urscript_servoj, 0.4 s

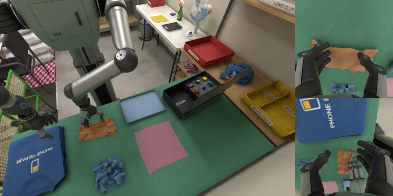R joints 92 52 -113 120 -71 -10 -24, 420 -255 158, 0 0 -100, -100 0 0, 69, tips 0 -45 145, 23 42 147, 0 42 147, -23 42 147. L joints 74 -1 -114 93 -67 -21 95, 378 -58 44, 7 -1 -100, -2 100 -1, 71, tips 0 46 145, 23 -44 147, 0 -43 147, -23 -43 147. Torso joints 835. Base. Camera 863 120 820, -55 21 -81, 36 93 0
servoj([1.6060, 0.9141, -1.9707, 2.0971, -1.2353, -0.1701, -0.4213]) # right
rq_move(115) # right
set_thumb([0.000, -0.045, 0.145]) # right
set_index([0.023, 0.042, 0.147]) # right
set_middle([0.000, 0.042, 0.147]) # right
set_ring([-0.023, 0.042, 0.147]) # right
servoj([1.2987, -0.0127, -1.9873, 1.6294, -1.1671, -0.3678, 1.6597]) # left
rq_move(112) # left
set_thumb([0.000, 0.046, 0.145]) # left
set_index([0.023, -0.044, 0.147]) # left
set_middle([0.000, -0.043, 0.147]) # left
set_ring([-0.023, -0.043, 0.147]) # left
set_torso([0.835])
set_base([0.000, 0.000, 0.0000])

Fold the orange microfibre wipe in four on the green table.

servoj([1.6071, 0.9145, -1.9702, 2.0980, -1.2364, -0.1690, -0.4205]) # right
rq_move(114) # right
set_index([0.023, 0.043, 0.147]) # right
set_middle([0.000, 0.043, 0.147]) # right
set_ring([-0.023, 0.043, 0.147]) # right
servoj([1.2974, -0.0110, -1.9852, 1.6290, -1.1671, -0.3687, 1.6576]) # left
rq_move(110) # left
set_thumb([0.000, 0.045, 0.145]) # left
set_index([0.023, -0.044, 0.146]) # left
set_middle([0.000, -0.044, 0.147]) # left
set_ring([-0.023, -0.044, 0.147]) # left
set_base([0.000, 0.000, -0.0003])
